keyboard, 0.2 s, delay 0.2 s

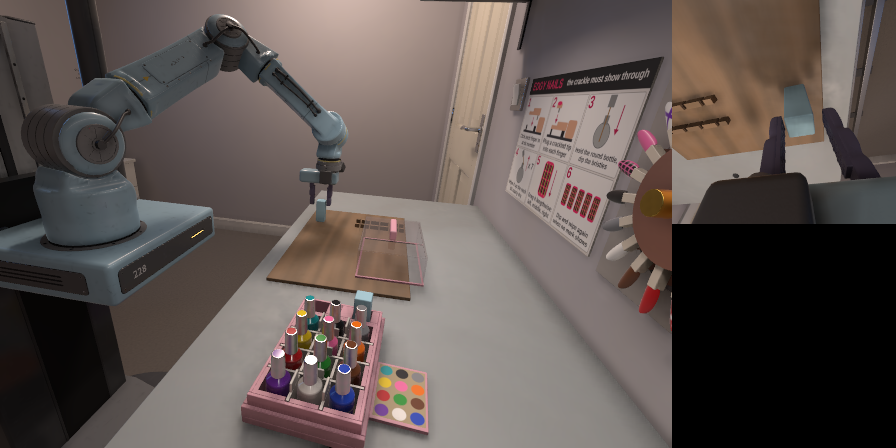R -10 273 890, 0 100 -1, -99 0 17, 37. Base. Camera 342, 2 36 93, 100 -6 0

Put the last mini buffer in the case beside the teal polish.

> f1 s1
